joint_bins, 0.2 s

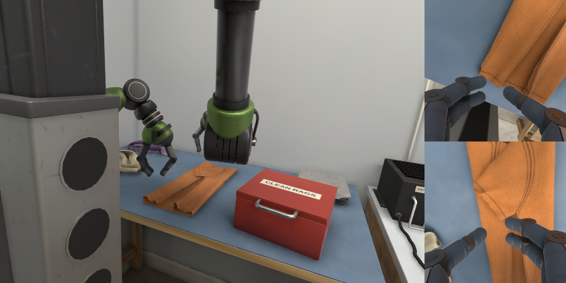R joints -14 12 93 50 -85 114, 532 12 114, 1 24 -97, -9 -97 -24, 23, tips 0 -20 144, 12 21 145, -12 21 146. L joints -27 -25 132 27 -77 137, 294 60 101, -1 1 -100, 33 -94 -1, 22, tips 0 19 143, 12 -20 145, -12 -20 145. Torso joints 678. Base. Camera -326 -361 397, 90 36 -25, 39 -92 7

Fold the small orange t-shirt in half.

130 114 150 118 121 137 63 128 120 130 128 133 129 128 133 129 128 128 128 128 128 128 64 128 137 131 128 122 130 128 122 130 128 128 128 128
